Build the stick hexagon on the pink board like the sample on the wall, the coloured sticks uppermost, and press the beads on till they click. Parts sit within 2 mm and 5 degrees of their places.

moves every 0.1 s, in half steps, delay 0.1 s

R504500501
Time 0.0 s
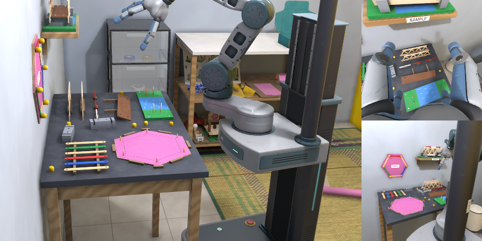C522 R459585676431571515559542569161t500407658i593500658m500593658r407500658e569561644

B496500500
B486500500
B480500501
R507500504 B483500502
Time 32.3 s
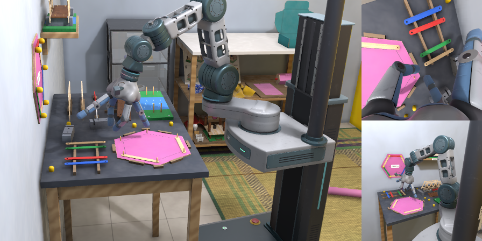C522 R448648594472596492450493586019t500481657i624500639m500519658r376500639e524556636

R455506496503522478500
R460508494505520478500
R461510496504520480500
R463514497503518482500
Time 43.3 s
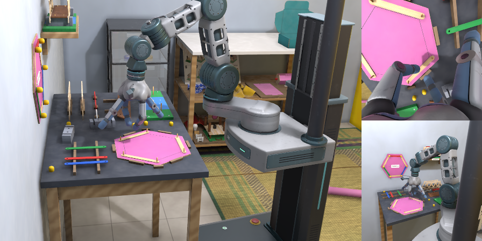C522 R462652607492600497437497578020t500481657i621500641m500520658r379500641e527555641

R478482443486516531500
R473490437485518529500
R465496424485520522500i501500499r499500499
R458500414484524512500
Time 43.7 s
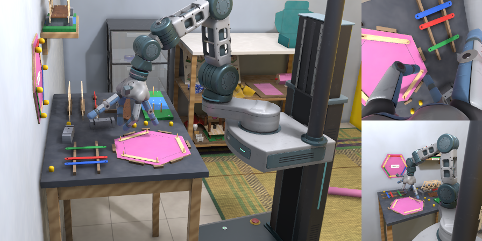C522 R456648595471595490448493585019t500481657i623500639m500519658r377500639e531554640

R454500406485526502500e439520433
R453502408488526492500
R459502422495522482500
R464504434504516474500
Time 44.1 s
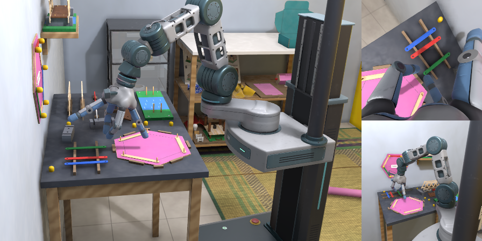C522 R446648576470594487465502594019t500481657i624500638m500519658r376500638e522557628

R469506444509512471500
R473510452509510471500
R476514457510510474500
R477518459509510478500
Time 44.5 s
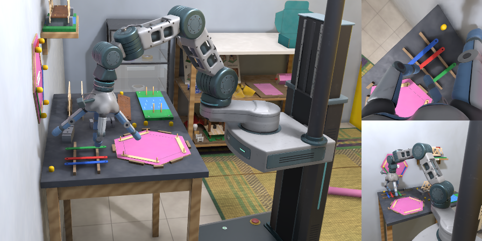C522 R440649564490599495474502597019t500481657i624500638m500519658r376500638e507565612

R480524462507508485500
R484530470505506491500
R491528481
R497522489500502500500
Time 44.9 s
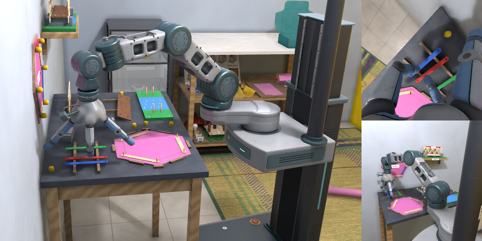C522 R436654557501600500480500598019t500481657i624500638m500519658r376500638e496576600

R501512496
hold
hold
hold
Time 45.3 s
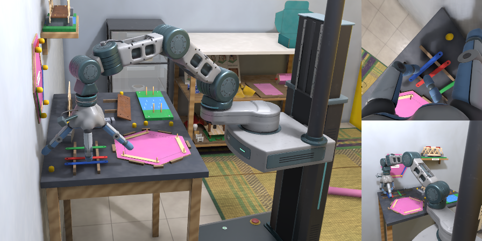C522 R435657556500600500480500598019t500481657i624500638m500519658r376500638e495578598

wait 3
R501504503
R501510503
R501518503
R503522503500498500500
R503522503
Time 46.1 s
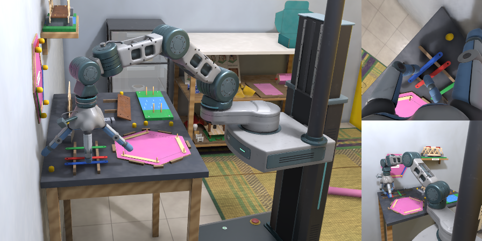C522 R435658556500600500480500598019t500481657i624500638m500519658r376500638e495579598

R504520501
R504514501
R504508501
hold
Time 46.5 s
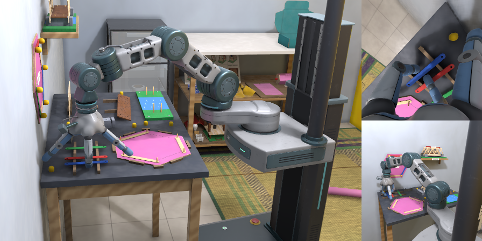C522 R435662556500600500479500598019t500481657i624500638m500519658r376500638e494580598

hold
hold
Rt500505500m500494500
R504500501
Rt500505500
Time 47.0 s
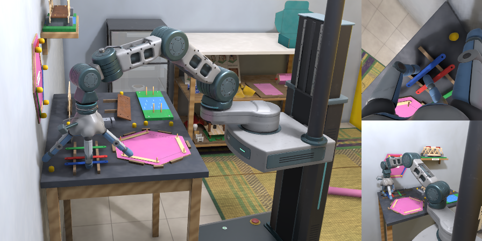C522 R435663556500600500479500598015t500483658i624500638m500517658r376500638e494580598

Rt500503499i499500501m500495498r501500501
Rt500503498i497500503m500494497r503500503
Rt500504498i496500504r504500504
Ri496500504m500494497r504500504
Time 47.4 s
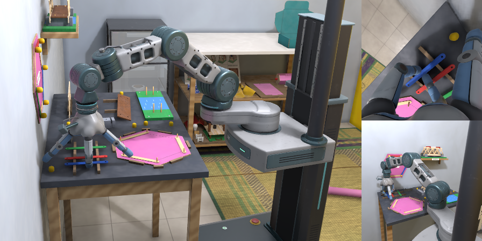C522 R435662556500600500479500598010t500485657i623500640m500514658r377500640e494579598

Ri496500503r504500503
R504494501
R505482504i498500502r502500502
R513464512499502504500i495500504r505500504
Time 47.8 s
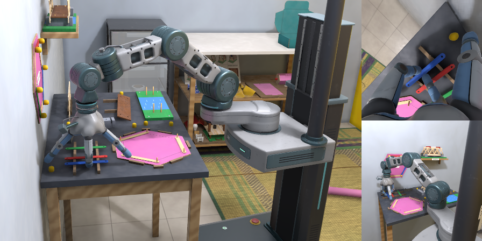C522 R435662556500600500479500598010t500486657i618500643m500514658r382500643e494579598

R523450522498504508500
R530448530493506515500i498500502r502500502
R537460537487508523500
R543472543485510527500
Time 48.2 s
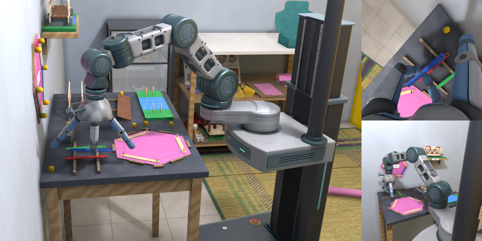C522 R439652561492600496482502598010t500486657i615500646m500514658r385500646e501571604

R546480546485510529500i502500499r498500499
R551488551485512527500
R558494562485514522500e567468582
R566496571490516513500e559476579
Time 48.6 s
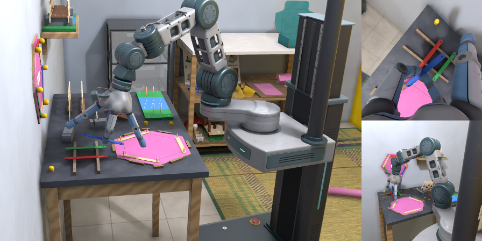C522 R448648570471595487489510599010t500486657i616500645m500514658r384500645e518559620

R571500576495518503500
R572502577497520495500
R574502578499522491500
R574502579499522489500
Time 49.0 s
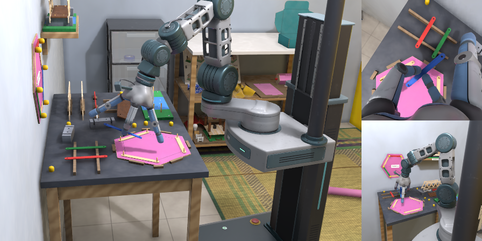C522 R462648586466593487502515599010t500486657i616500645m500514658r384500645e532554637

R572502579499522489500
R567504573503520484500
R561506567508518475500
R552510556510514469500
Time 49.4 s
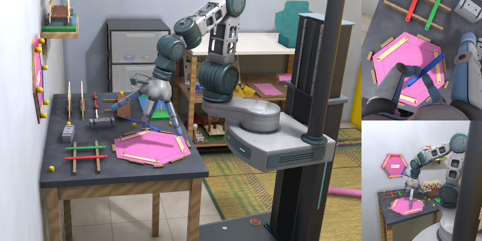C522 R477648601473596491518514597010t500486657i616500645m500514658r384500645e543554650

R545514550510512468500
R539520543510510469500
R536528540506508475500
R531534535504508480500
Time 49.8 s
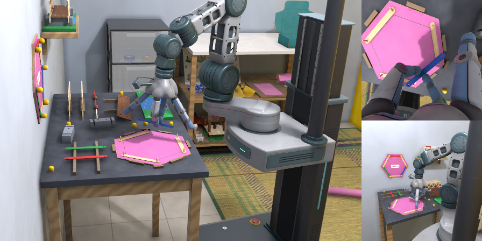C522 R486651611493600498528504596010t500486657i616500645m500514658r384500645e545554652

R525536527504506489500
R516532515
R510526509
R506516506500500500500
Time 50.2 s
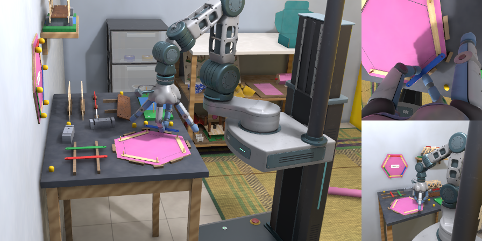C522 R490658616500600500532500595010t500486657i616500645m500514658r384500645e543553651

hold
hold
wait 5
R503496499501498503500
R504490495503498505500
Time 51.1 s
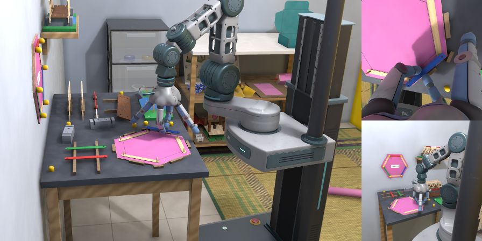C522 R490659617500600500532500595010t500486657i616500645m500514658r384500645e542553651

R504492495501498504500
hold
hold
hold
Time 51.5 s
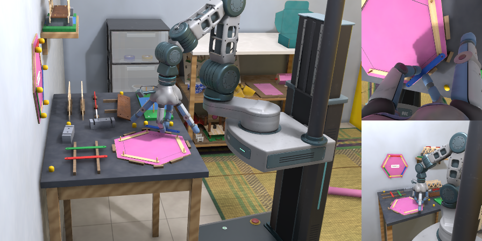C522 R490658616497600501531500595010t500486657i616500645m500514658r384500645e544553651

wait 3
R503504503
R503506503
R503508503
R502508501e479500493
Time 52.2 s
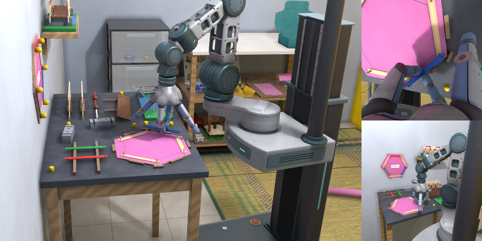C522 R490659616497600501531500595010t500486657i616500645m500514658r384500645e543553651

R502508501e476500495
R502508501e479500493
R502508501
R502508501
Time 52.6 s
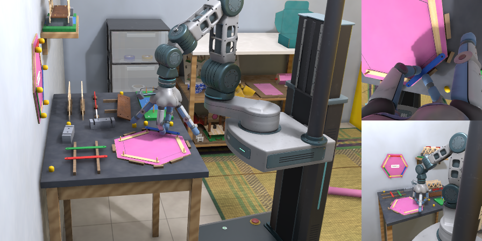C522 R490660616497600501531500595010t500486657i616500645m500514658r384500645e542553652

R504508501
hold
R502504501
hold
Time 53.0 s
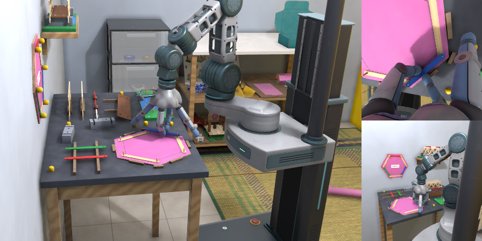C522 R490661616498600501531500595010t500486657i616500645m500514658r384500645e541553651

hold
hold
hold
hold
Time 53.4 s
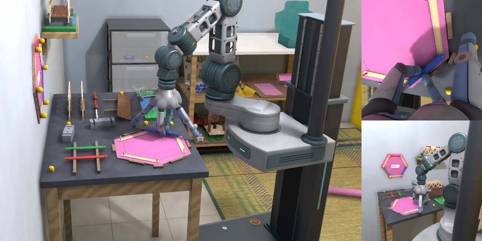C522 R490662616497600501531500595010t500486657i616500645m500514658r384500645e541553651

hold
Rt500502499m500497499
Rt500499500m500501500
Rt500498500m500502500
Rt500496500m500504500
Rt500496500m500504500
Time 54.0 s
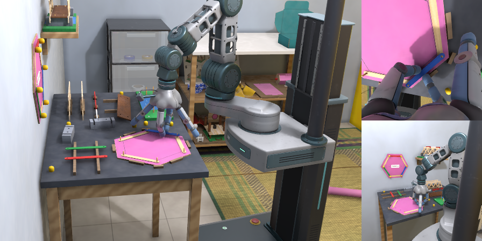C522 R490662616497600501531500595013t500484658i616500645m500516658r384500645e541553651

Rt500498500i502500499r498500499
Rt500499500i505500496r495500496
Ri506500495r494500495
hold
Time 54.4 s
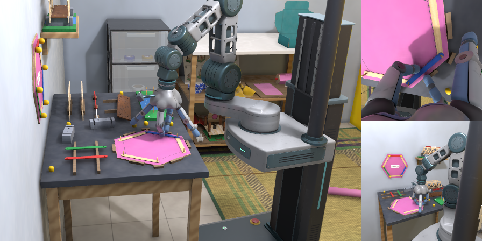C522 R490662616497600501531500595019t500481658i619500643m500519658r381500643e541553651

Ri503500497r497500497
hold
hold
R501486498
R495468494
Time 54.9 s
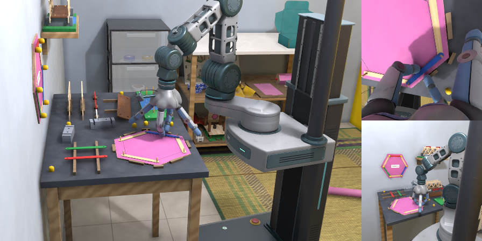C522 R490661616498600501531500595019t500481658i623500640m500519658r377500640e541553651

R486454485500496506500i501500499r499500499
R473448473498492512500
R462456459496490520500i501500499r499500499
R454468452494488527500i501500499r499500499
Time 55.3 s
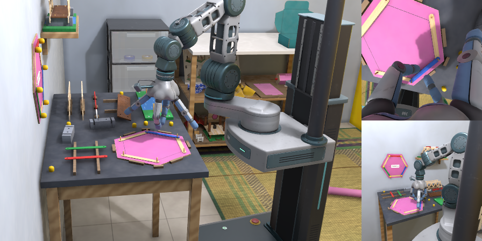C522 R486652612492600500527503596019t500481658i623500639m500519658r377500639e544553653

R449480449492486531500
R446488445492484531500
R437496439495482524500
R429500432497480516500
